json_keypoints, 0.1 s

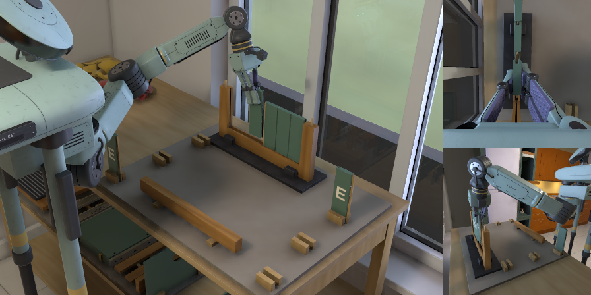R 828 -53 213, 0 -38 -93, -100 0 0, 11. Base. Camera -414 -1135 1036, 61 60 -52, 71 -71 1
{"arm": {"points": [828.0, -7.9, 324.4, 843.7, -53.3, 213.3, 812.6, -53.2, 213.2]}, "base": [0.0, 0.0, 0.000]}

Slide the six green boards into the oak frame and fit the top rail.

{"arm": {"points": [830.0, -7.8, 316.3, 839.7, -53.7, 205.3, 819.3, -53.4, 205.3]}, "base": [-0.1, 0.0, 0.000]}
